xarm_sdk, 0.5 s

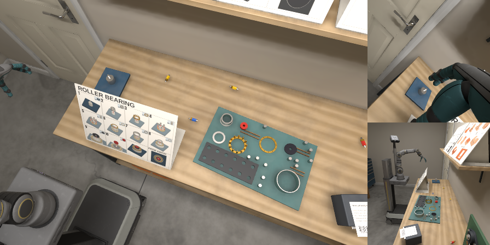R 447 129 1212, 0 0 -100, 100 0 0, 81, tips 13 -10 103, 18 89 104, 3 90 105. Base. Camera 280 -596 1871, 32 18 -93, 36 -93 -5
arm.set_servo_cartesian([447.2, 129.4, 1211.7, 179.9, 0.2, 90.0])
arm.set_gripper_position(850)
arm.move_thumb(12.6, -10.3, 103.3)
arm.move_index(17.8, 89.0, 104.3)
arm.move_middle(3.4, 89.6, 105.3)
base.move(0.0, 0.0, 0.0)

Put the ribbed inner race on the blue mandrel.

arm.set_servo_cartesian([447.3, 128.1, 1211.9, 179.9, 0.1, 90.1])
base.move(8.3, -77.0, 0.0)
